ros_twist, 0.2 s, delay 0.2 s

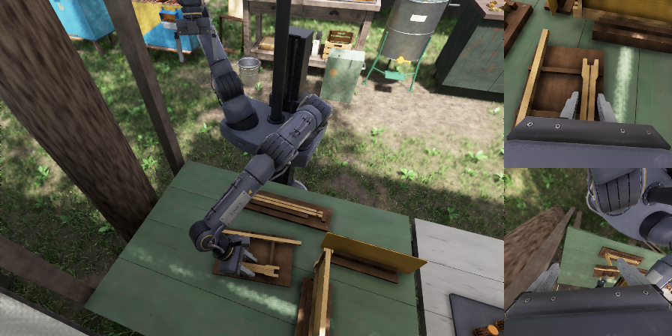R 205 -217 449, 24 17 -96, -57 82 0, 110. L 628 245 34, -21 55 -81, 94 35 0, 35. Base. Camera 868 404 845, -56 -35 -75, -51 86 -2

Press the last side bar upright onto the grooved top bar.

right_twist: {linear: {x: 0.000, y: 0.000, z: 0.000}, angular: {x: 0.00, y: 0.00, z: 0.00}}
right_gripper: {position: 0.110}
left_twist: {linear: {x: 0.002, y: 0.002, z: 0.000}, angular: {x: 0.00, y: 0.00, z: 0.00}}
left_gripper: {position: 0.000}
cmd_vel: {linear: {x: 0.000, y: 0.000}, angular: {z: 0.00}}
